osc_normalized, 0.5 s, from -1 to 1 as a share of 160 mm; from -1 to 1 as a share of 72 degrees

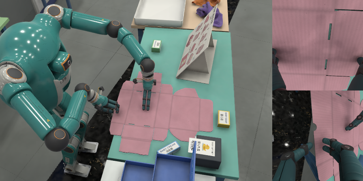R 398 -71 18, 50 20 -84, 86 -1 51, 25, tips 0 -22 145, 12 21 146, -12 21 146. L 567 73 -4, 1 -1 -100, 0 100 -1, 126, tips 0 103 125, 12 -103 128, -12 -102 128. Base. Camera 750 -878 1139, -17 64 -75, 98 19 -6

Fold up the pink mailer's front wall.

[0.133, 0.003, 0.117, 0.004, 0.016, 0.002, 0.72, 0.000, 0.000, 0.000, 0.000, 0.000, 0.000, 0.000, 0.000, 0.000, 0.000, 0.000, 0.000, 0.000, 0.000, 0.000, -1.00, 0.000, 0.000, 0.000, 0.000, 0.000, 0.000, 0.000, 0.000, 0.000, 0.000, 0.000, 0.000]
